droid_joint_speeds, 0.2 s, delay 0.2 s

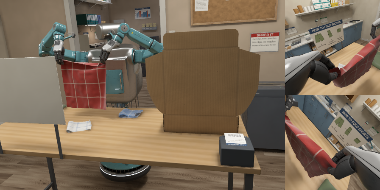R joints 119 40 -70 100 88 -101 51, 495 -166 363, -14 0 -99, 98 17 -14, 0, tips 16 43 122, 21 57 124, 4 55 124. L joints 108 46 -60 108 91 -84 65, 491 118 363, -12 -43 -89, -99 16 6, 0, tips 16 -43 122, 21 -57 124, 4 -57 124. Torso joints 257. Base. Camera 1822 730 536, -93 -27 -27, -26 96 -7

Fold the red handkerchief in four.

[0.00, -0.01, 0.00, -0.01, 0.00, 0.00, 0.01, 1.00, 0.000, 0.000, 0.000, 0.000, 0.000, 0.000, 0.000, 0.000, 0.000, -0.01, 0.01, 0.00, 0.00, 0.00, 0.00, -0.01, 1.00, 0.000, 0.000, 0.000, 0.000, 0.000, 0.000, 0.000, 0.000, 0.000, 0.000, -0.227, -0.052, 0.00]
